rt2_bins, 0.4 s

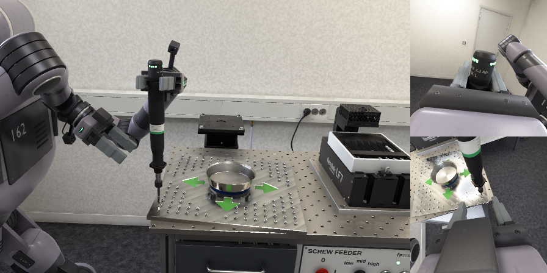R 373 14 171, 78 -10 -62, -13 -99 0, 60. L 451 -36 357, -12 -98 18, -99 12 1, 41. Camera 580 -783 526, -1 93 -36, 100 2 3

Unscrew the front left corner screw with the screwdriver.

0 129 130 132 129 126 130 92 132 134 154 128 129 126 168
